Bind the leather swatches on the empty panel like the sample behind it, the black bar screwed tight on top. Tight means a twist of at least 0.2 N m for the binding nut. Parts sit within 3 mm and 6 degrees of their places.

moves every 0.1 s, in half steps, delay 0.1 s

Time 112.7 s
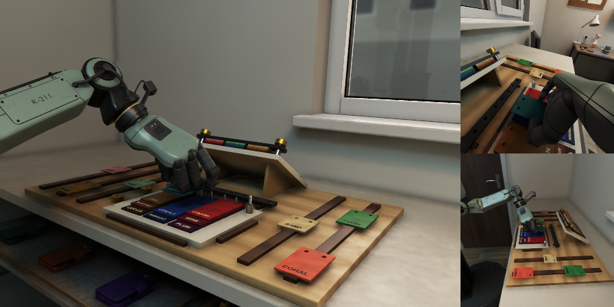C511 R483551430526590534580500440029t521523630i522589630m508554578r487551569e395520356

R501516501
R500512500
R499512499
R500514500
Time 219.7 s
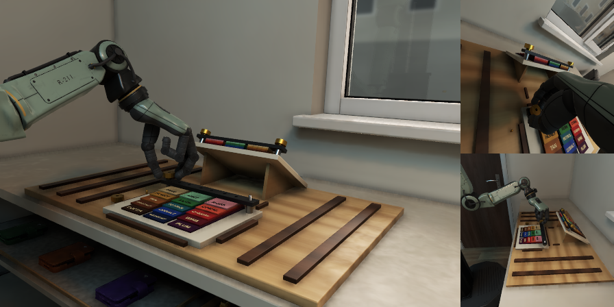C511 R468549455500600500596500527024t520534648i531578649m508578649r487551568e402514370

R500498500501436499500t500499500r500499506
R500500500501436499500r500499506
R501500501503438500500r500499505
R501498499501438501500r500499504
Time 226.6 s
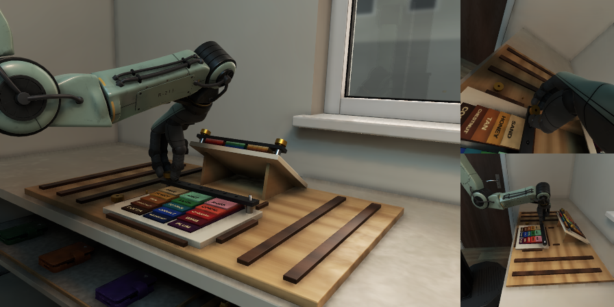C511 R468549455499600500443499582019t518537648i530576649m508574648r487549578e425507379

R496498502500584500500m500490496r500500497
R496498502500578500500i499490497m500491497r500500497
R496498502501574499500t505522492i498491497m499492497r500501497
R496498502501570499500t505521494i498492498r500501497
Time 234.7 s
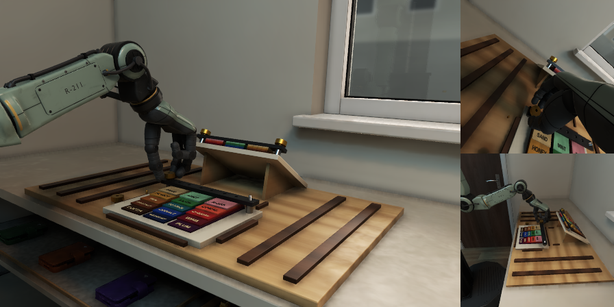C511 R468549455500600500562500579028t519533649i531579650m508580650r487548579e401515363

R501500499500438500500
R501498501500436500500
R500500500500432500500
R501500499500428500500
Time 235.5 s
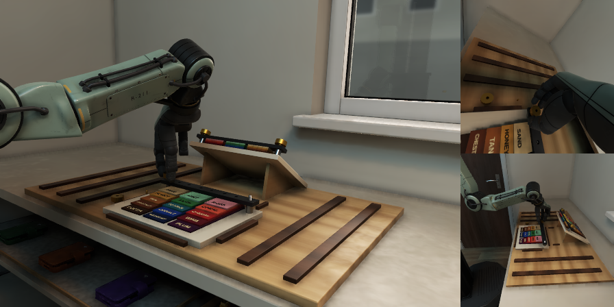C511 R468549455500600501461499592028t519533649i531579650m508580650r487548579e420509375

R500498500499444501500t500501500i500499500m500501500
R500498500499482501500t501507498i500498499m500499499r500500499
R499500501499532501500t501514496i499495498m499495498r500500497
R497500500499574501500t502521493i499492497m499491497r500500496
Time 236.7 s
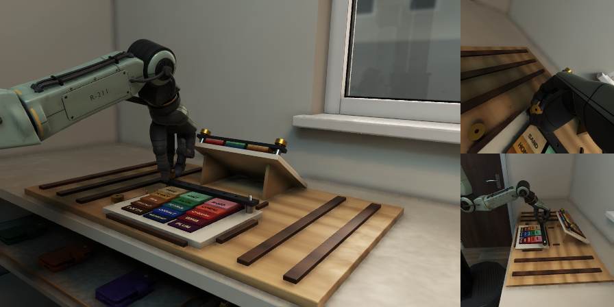C511 R468549455499600500533500595016t518539648i531574650m507574648r487549571e405514365

R499498501501564499500t504513497i499494498m500497499
R500498503500562500500t504511497i499495498m500498499r500502498
R500498503499562499500t503509498i499496499
R499500501499564499500t503508498m500499499
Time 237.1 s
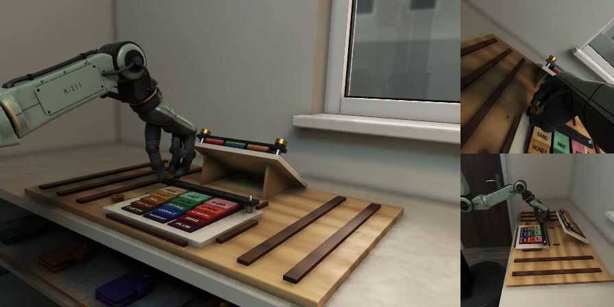C511 R468549455499600501572500569017t519538648i531574650m507574649r487550568e401515363

R500498503501566499500
R500498503501568499500t502507498
R500500503499572499500t502508498
R500500503499574499500t502507499i499496499
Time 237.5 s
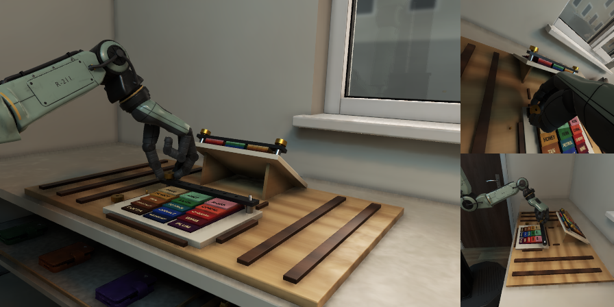C511 R468549455500600501596500527018t519538648i531575650m507575648r487552567e401514368

R501498501499578499500t501503499i500498499m500499500
R501498501499582501500t501500500i500501500m500501500
R501498501497566500500t500499500
R500498500499534499500i500501500m500501500
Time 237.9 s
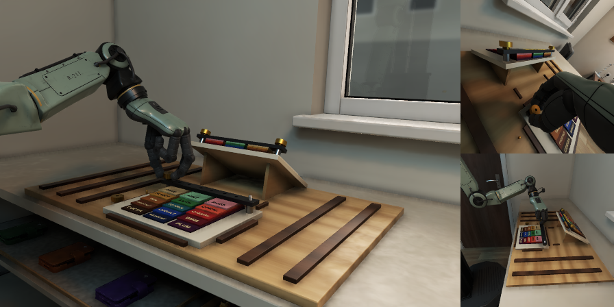C511 R468549455500600501595500469019t519537648i531575650m508575648r487552567e405510382

R501498499500488500500t500499500i500501500m500501500
R501498499500444500500t500498500i500503500m500503500
R500500497500422500500
R499500499501420499500m500501500
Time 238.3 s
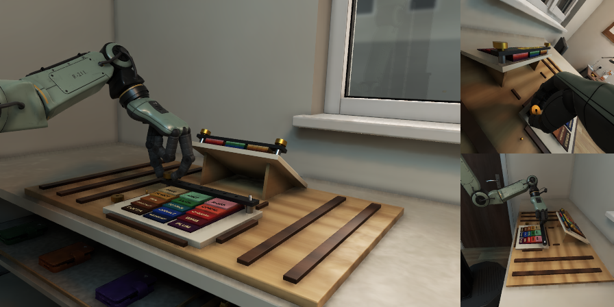C511 R468549455500600500597500474023t519535649i531577650m508577648r487552567e405511381

R500500500501424499500t501499500i500501500r500498504
R500500500501430499500t501499500i500501500m500500501r500499506
R500498500501434499500r500499506
R500498500503436500500t500499500m501501501r500499507
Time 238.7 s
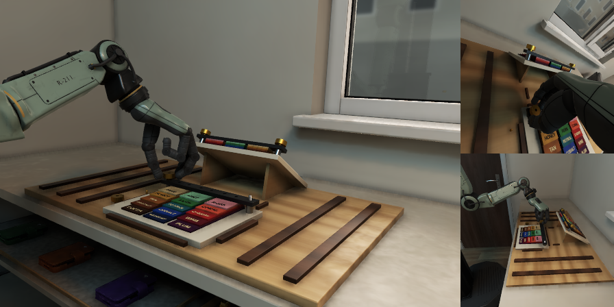C511 R468549455500600500595500531026t519534649i531579650m508578649r487550571e401514368

R500500500501436501500r500499506
R500500500500438500500r500499505
R500500500503440500500
R500500500501438501500
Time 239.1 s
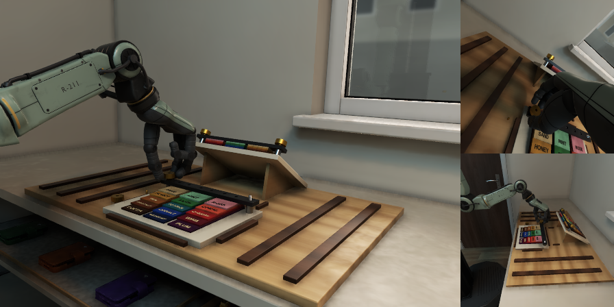C511 R468549455500600500569500572027t519533649i531579650m508579650r487549578e401515363

R501498499500438500500
R503498500500438500500
R501500501501434501500
R500500500500430503500
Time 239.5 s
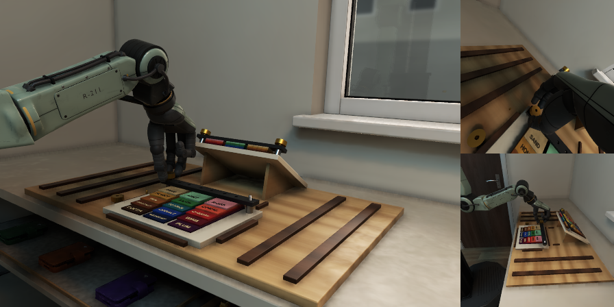C511 R468549455500600501528499596027t519533649i531579650m509579650r487549579e405514365

R500500500499428501500
R503500500500424500500
R503500500500418500500t500503500i500498500m500498500
R500500500499414501500t500501500i500499500m499500500
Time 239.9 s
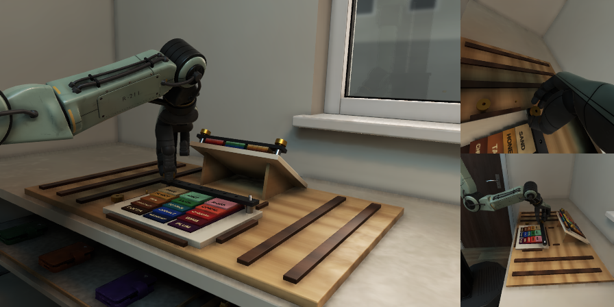C511 R468549455500600501473499596027t519533649i531579650m509579650r487549579e417511373

R500500500499420501500t501511498i499495499m499495499r500500499
R500500500499450501500t502522493i498490497m499490496r500500496
R499500501497482500500t504533488i498484495m500485494
R496498502t503530488r500500496
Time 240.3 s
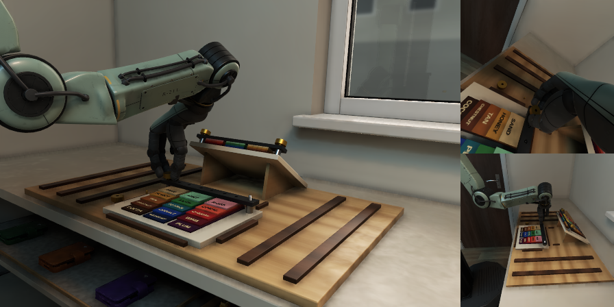C511 R468549455499600501428499569018t520538648i530575649m508575649r487549578e429504383

R496498502t502526490i499489496m500490496r500500497
Rt502525491i498490497r500500497
R496498502500500500500t502523492i498491497m499492497r500500497
Rt501520493i498493498m499493497r500501497
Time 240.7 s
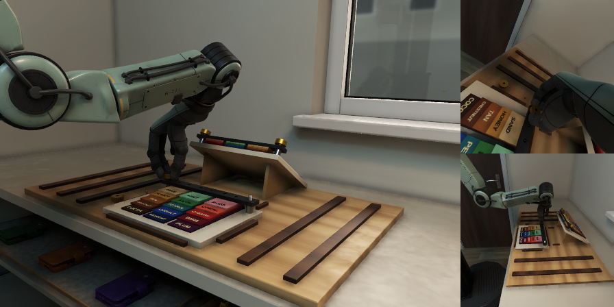C511 R468549455499600500426499568016t520539648i531573649m508574648r487549573e429504383

Rt501518494i499494498m500494498r500501497
R496500502497512500500t501514496i499495499m500496499r500501497
R496500502497548500500t501513496i500496499
R496500502500578500500m500496499r500501498
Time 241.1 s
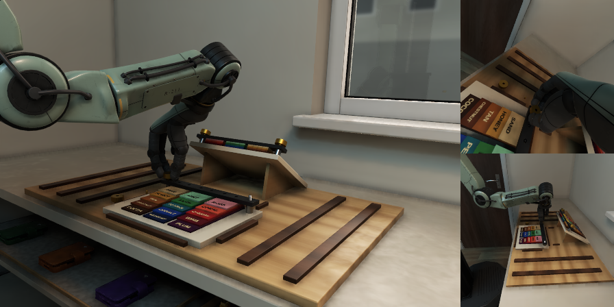C511 R468549455499600500428499570017t520538648i530574649m508574649r487550570e429504383

R497500500500588500500t501512497m500497499r499502499
R496500502500588500500i499497499
R497500503500582500500
R499500501501576499500
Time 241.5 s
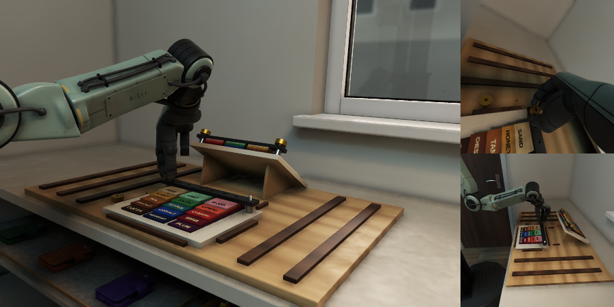C511 R468549455499600500482499598017t519538648i531574649m508574649r486552568e415511372

R499500501500572497500
R499498501500568497500t502511497
R499500501501564499500
R500500503500564500500
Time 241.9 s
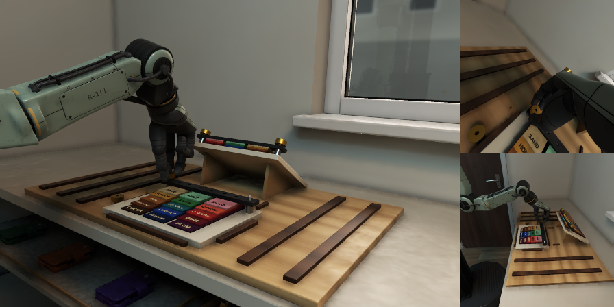C511 R468549455500600500535500594017t520538648i530574649m508575649r486552568e405514365

R500498503500564500500
R499498501500564497500
R499500501500564497500
R501500501500564500500t501513496i499495499m500495498
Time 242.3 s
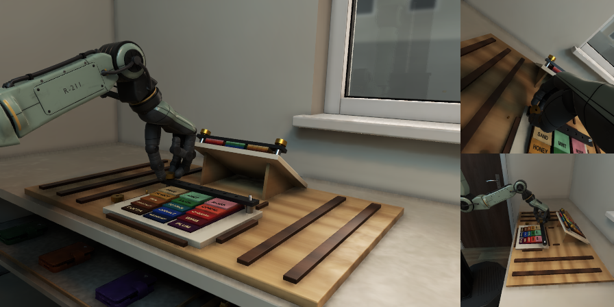C511 R468549455500600501574500568017t520538648i530575649m508575649r486552568e400515363

R501498501500566500500
R501498501499568499500
R501498501499572499500
R501498501499576499500t501510498i500496499m500496499
